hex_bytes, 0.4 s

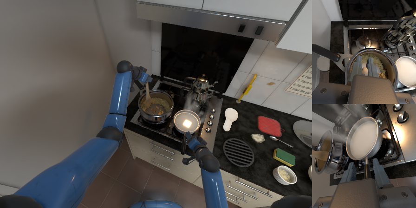R 197 710 355, -8 57 82, 76 56 -32, 42. L -44 545 656, 45 72 54, 77 0 -64, 14. Base. Head 0 50. Camera 911, 0 77 64, 100 0 0

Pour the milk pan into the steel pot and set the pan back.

8008008008008008008CC738A3E73F800800800FF6800800800800800
